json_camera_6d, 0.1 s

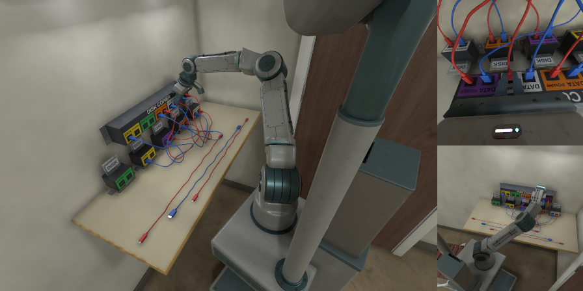R -206 -222 1057, -42 55 72, -42 58 -70, 11. Base. Camera 676, -4 -78 -62
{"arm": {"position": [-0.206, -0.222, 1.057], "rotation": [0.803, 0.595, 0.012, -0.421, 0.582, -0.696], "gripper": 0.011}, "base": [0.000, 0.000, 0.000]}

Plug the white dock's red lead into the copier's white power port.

{"arm": {"position": [-0.206, -0.223, 1.056], "rotation": [0.803, 0.595, 0.011, -0.421, 0.582, -0.696], "gripper": 0.026}, "base": [0.000, 0.000, 0.000]}
